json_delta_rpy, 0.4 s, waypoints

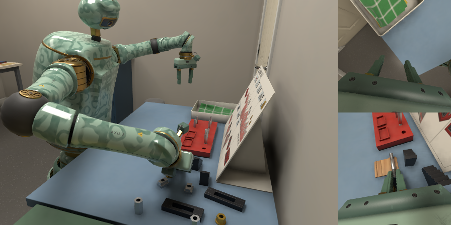R 483 -371 17, 21 68 -70, 95 -30 0, 10. L 514 236 145, 0 -1 -100, -90 -44 0, 55. Base. Camera 467 -986 430, -2 93 -36, 100 3 2

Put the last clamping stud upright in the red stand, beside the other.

{"right": {"position": {"x": 0.0, "y": 0.0, "z": 12.0}, "rotation": {"roll": -0.1, "pitch": 0.0, "yaw": -0.1}, "grip": 0.00}, "left": {"position": {"x": 0.7, "y": 0.8, "z": -0.1}}, "base": {"forward": -0.4, "left": 0.3, "turn_left": 0.0}}
